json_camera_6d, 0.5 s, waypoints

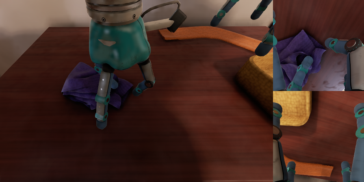R 222 -113 222, 1 63 78, -88 -36 30, 126, tips 0 -73 123, 73 0 123, 0 72 123, -73 0 123. L -22 -8 239, 1 63 78, 92 30 -25, 32, tips 0 23 123, 81 0 119, 0 -23 123, -81 0 119. Base. Head 0 51. Camera 988, 0 -63 -78
{"right": {"position": [0.222, -0.113, 0.222], "rotation": [-0.466, 0.690, -0.554, -0.885, -0.356, 0.300], "gripper": 0.126, "thumb": [0.000, -0.073, 0.123], "index": [0.073, 0.000, 0.123], "middle": [0.000, 0.072, 0.123], "ring": [-0.073, 0.000, 0.123]}, "left": {"position": [-0.022, -0.008, 0.239], "rotation": [0.386, -0.719, 0.579, 0.923, 0.296, -0.248], "gripper": 0.032, "thumb": [0.000, 0.023, 0.123], "index": [0.081, 0.000, 0.119], "middle": [0.000, -0.023, 0.123], "ring": [-0.081, 0.000, 0.119]}, "base": [0.000, 0.000, 0.000], "head": [-0.001, 0.890]}

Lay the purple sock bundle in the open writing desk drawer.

{"right": {"position": [0.220, -0.113, 0.222], "rotation": [-0.465, 0.690, -0.554, -0.885, -0.356, 0.300], "gripper": 0.126, "thumb": [0.000, -0.073, 0.124], "index": [0.073, 0.000, 0.123], "middle": [0.000, 0.072, 0.123], "ring": [-0.073, 0.000, 0.123]}, "left": {"position": [-0.013, -0.029, 0.192], "rotation": [0.385, -0.719, 0.578, 0.923, 0.295, -0.248], "gripper": 0.032, "thumb": [0.000, 0.023, 0.123], "index": [0.081, 0.000, 0.119], "middle": [0.000, -0.023, 0.123], "ring": [-0.081, 0.000, 0.119]}, "base": [0.000, 0.000, 0.000], "head": [-0.001, 0.890]}
